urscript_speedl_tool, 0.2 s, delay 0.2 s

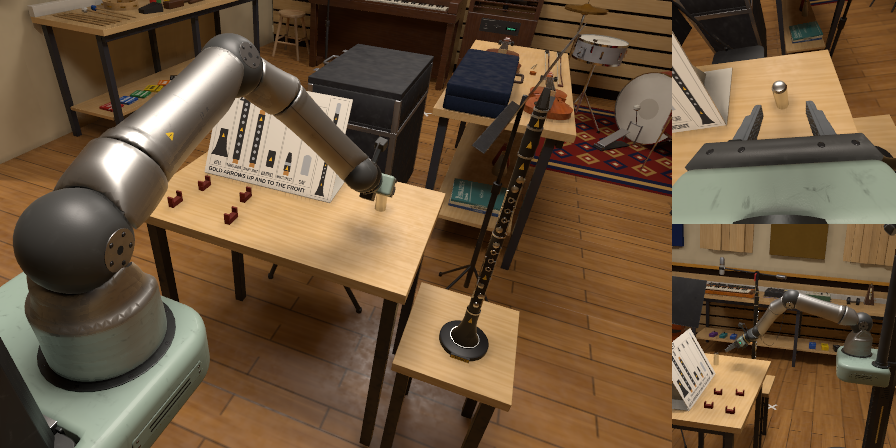R 152 611 1037, 32 59 74, 92 1 -40, 62. Base. Camera 1467, 4 58 81, 100 -6 0

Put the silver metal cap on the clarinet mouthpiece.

speedl(in_tool([-0.001, -0.002, 0.012, 0.00, 0.00, 0.00]), a=5)
rq_move(118)
set_base([0.000, 0.000, 0.00])
